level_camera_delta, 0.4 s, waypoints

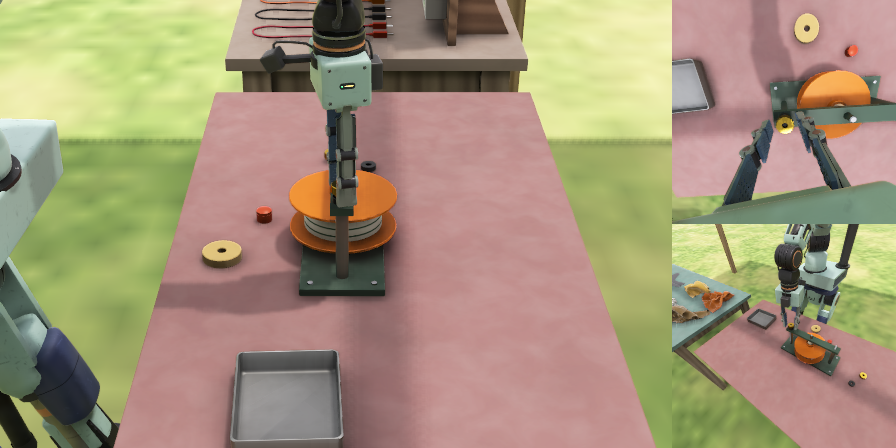R 4 645 1220, 2 100 1, -19 -1 98, 43. Base. Camera 805, 0 50 86, 100 1 0

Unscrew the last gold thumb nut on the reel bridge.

R500500500500500500458 B500500500
